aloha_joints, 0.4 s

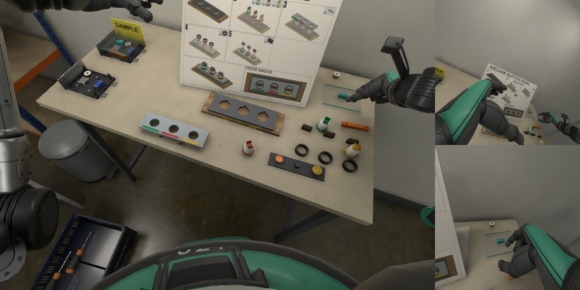R joints 36 95 -60 117 27 -44 127, 465 -450 96, 41 25 -88, 53 -85 1, 19, tips 15 23 124, 16 71 126, 6 44 74, -10 40 66, -21 39 59. L joints 37 13 -5 106 68 -80 47, 517 42 337, -20 -91 -36, -98 19 7, 96, tips 15 12 123, 21 -106 124, 4 -106 125, -13 -107 122, -28 -104 102. Torso joints 285. Base. Camera 105 -10 523, 50 -8 -86, -14 -99 1
[0.650, 0.234, -0.086, 1.855, 1.194, -1.399, 0.826, 1.00, 0.015, 0.012, 0.123, 0.021, -0.106, 0.124, 0.004, -0.106, 0.125, -0.013, -0.107, 0.122, -0.028, -0.104, 0.102, 0.623, 1.666, -1.041, 2.043, 0.469, -0.766, 2.225, 0.20, 0.015, 0.023, 0.124, 0.016, 0.071, 0.126, 0.006, 0.044, 0.074, -0.010, 0.040, 0.066, -0.021, 0.039, 0.059, 0.285, 0.000, 0.000, 0.000]

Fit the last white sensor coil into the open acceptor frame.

[0.650, 0.234, -0.085, 1.855, 1.195, -1.399, 0.826, 1.00, 0.015, 0.012, 0.123, 0.021, -0.106, 0.124, 0.004, -0.106, 0.125, -0.013, -0.107, 0.122, -0.028, -0.104, 0.102, 0.729, 1.338, -0.933, 1.633, 0.624, -0.818, 1.859, 0.20, 0.015, 0.023, 0.124, 0.015, 0.071, 0.126, 0.006, 0.044, 0.074, -0.010, 0.040, 0.066, -0.022, 0.039, 0.059, 0.285, 0.000, 0.000, 0.000]
